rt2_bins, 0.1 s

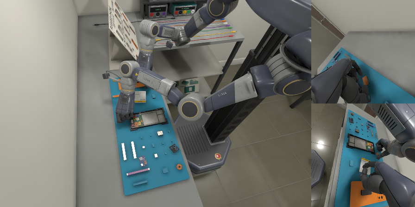R 414 -156 875, -9 -17 -98, 48 85 -19, 0, tips 33 78 94, 29 110 121, 5 40 64, -10 37 59, -22 38 55. L 566 18 813, 0 0 -100, -41 -91 0, 17, tips 17 -24 107, 17 -69 108, 6 -44 74, -9 -40 66, -21 -39 59. Base. Camera 553 447 1518, -18 -55 -82, -97 24 5

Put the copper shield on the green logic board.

0 128 128 128 128 128 128 255 128 128 128 128 128 128 128 128 128 128 128 128 128 128 128 128 127 126 128 128 128 208 128 128 128 128 128 128 128 128 128 128 128 128 128 128 128 128 128 128
